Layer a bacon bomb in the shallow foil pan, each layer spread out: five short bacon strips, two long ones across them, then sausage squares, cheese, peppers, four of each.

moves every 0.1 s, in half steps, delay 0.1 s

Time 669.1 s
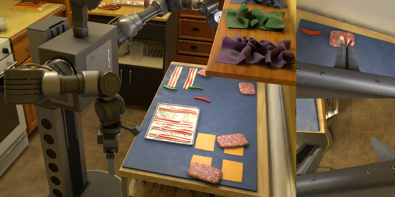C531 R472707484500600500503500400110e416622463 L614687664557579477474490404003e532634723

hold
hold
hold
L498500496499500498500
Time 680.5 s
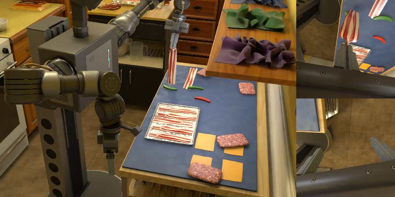C531 R472707484500600500503500400110e417622463 L531676661483594469596509474003e515626737

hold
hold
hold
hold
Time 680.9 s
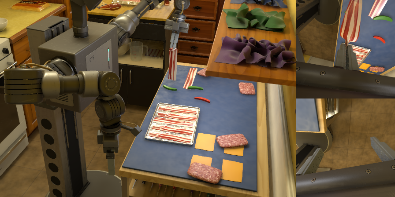C531 R472707484500600500503500400110e417622463 L531676661483594469596509474003e515626737

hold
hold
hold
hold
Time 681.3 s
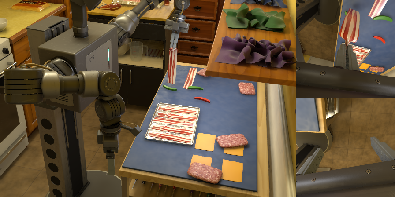C531 R472707484500600500503500400110e417622463 L531676661483594469596509474003e515626737

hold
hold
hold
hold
